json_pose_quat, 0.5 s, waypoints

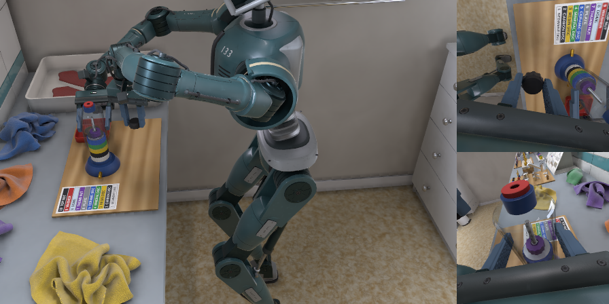R 521 28 166, 0 94 -35, 100 0 0, 70. L 390 89 214, -1 0 -100, 96 -30 -1, 34. Base. Camera 212 1245 1003, -6 -78 -62, -100 9 -2
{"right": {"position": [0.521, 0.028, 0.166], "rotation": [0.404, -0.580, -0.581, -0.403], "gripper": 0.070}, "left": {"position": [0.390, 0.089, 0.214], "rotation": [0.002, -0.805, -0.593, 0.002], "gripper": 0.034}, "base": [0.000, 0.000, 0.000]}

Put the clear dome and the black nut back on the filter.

{"right": {"position": [0.521, 0.028, 0.121], "gripper": 0.063}, "left": {"position": [0.418, 0.076, 0.217], "rotation": [0.002, -0.783, -0.622, 0.002], "gripper": 0.027}}
